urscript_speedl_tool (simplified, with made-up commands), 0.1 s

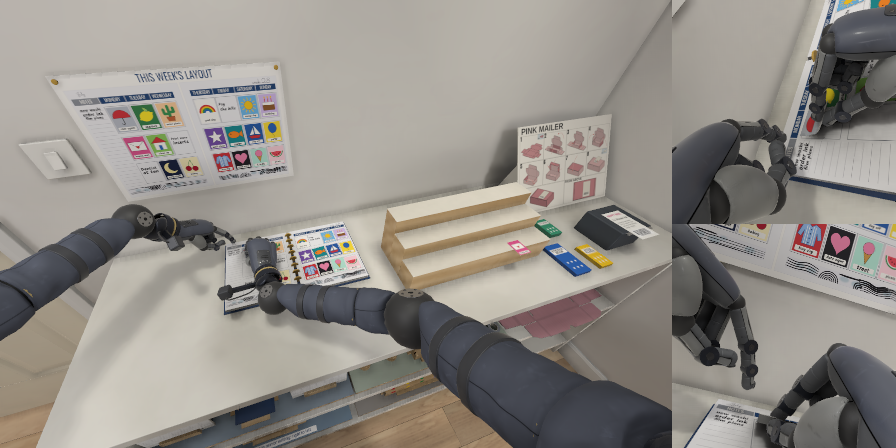R -256 571 513, -52 63 57, -2 -68 73, 0, tips 15 42 124, 17 52 125, 6 45 62, -10 43 56, -22 42 51. L -350 557 496, 2 100 3, -55 3 -83, 0, tips 33 -78 94, 29 -110 122, 6 -41 64, -10 -37 59, -22 -38 54. Base. Head -9 42. Camera 605, 0 67 74, 100 0 0

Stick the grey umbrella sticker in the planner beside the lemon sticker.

right: speedl(in_tool([0.000, 0.000, 0.000, 0.00, 0.00, 0.00]), a=5)
right: rq_move(255)
right: set_thumb([0.000, 0.000, 0.000])
right: set_index([0.000, 0.000, 0.000])
right: set_middle([0.000, 0.000, 0.000])
right: set_ring([0.000, 0.000, 0.000])
right: set_little([0.000, 0.000, 0.000])
left: speedl(in_tool([0.053, -0.046, 0.022, 0.00, 0.00, 0.00]), a=5)
left: rq_move(255)
left: set_thumb([0.000, 0.000, 0.000])
left: set_index([0.000, 0.000, 0.000])
left: set_middle([0.000, 0.000, 0.000])
left: set_ring([0.000, 0.000, 0.000])
left: set_little([0.000, 0.000, 0.000])
set_base([0.000, 0.000, 0.00])
set_head([0.00, 0.00])
